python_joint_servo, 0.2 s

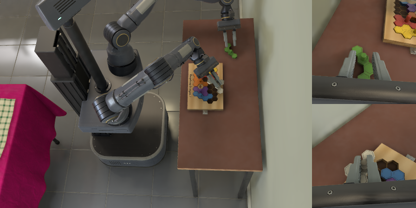R joints -28 60 17 85 91 -87 128, 560 -28 840, 58 -60 -55, -72 -70 1, 10. L joints 38 63 48 56 -6 71 87, 627 214 813, 11 -82 -57, -99 -13 0, 30. Torso joints 379. Base. Camera 519 -868 2386, -14 42 -89, 99 7 -13
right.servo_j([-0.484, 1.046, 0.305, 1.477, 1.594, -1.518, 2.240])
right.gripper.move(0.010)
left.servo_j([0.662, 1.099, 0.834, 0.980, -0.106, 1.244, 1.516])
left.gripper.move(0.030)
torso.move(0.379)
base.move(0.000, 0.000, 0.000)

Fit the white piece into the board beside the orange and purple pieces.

right.servo_j([-0.527, 1.119, 0.296, 1.350, 1.687, -1.646, 2.288])
right.gripper.move(0.000)
